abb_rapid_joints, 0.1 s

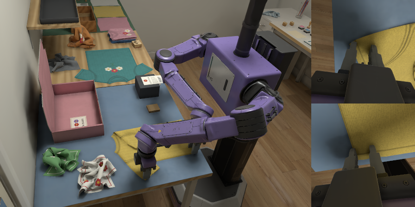R joints 88 -14 81 89 -61 -98 134, 298 180 14, 0 0 -100, -2 -100 0, 27. L joints 121 37 37 94 -45 -68 56, 538 246 15, 1 0 -100, -2 -100 0, 28. Torso joints 648. Base. Camera 750 825 896, -28 -71 -64, -95 31 7
T_ROB_R: MoveAbsJ [88.4,-13.9,81.3,88.8,-61.2,-98.4,134.3], vmax, fine, tool0;
T_ROB_R: g_MoveTo 26.9;
T_ROB_L: MoveAbsJ [120.5,36.6,37.4,93.7,-45.4,-68.3,55.8], vmax, fine, tool0;
T_ROB_L: g_MoveTo 27.5;
Set_torso [648.3];
Set_base [0.0,0.0,0.0];

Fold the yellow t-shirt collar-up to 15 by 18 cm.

T_ROB_R: MoveAbsJ [88.3,-13.5,81.1,89.3,-61.5,-98.1,134.3], vmax, fine, tool0;
T_ROB_R: g_MoveTo 16.9;
T_ROB_L: MoveAbsJ [120.3,36.2,37.5,93.6,-45.4,-68.0,55.9], vmax, fine, tool0;
T_ROB_L: g_MoveTo 22.5;
Set_base [0.1,0.0,0.0];
